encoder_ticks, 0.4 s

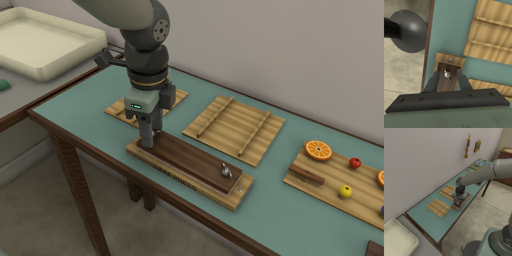R joints 10 13 3 122 -1 46 -115, 442 -54 51, 0 0 -100, 95 31 0, 44. Torso joints 387. Camera 113 -354 455, 63 40 -66, 55 -83 3
2166,2196,2080,3430,2040,2567,737,44,387

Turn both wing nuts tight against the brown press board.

2166,2196,2080,3430,2040,2567,738,0,387
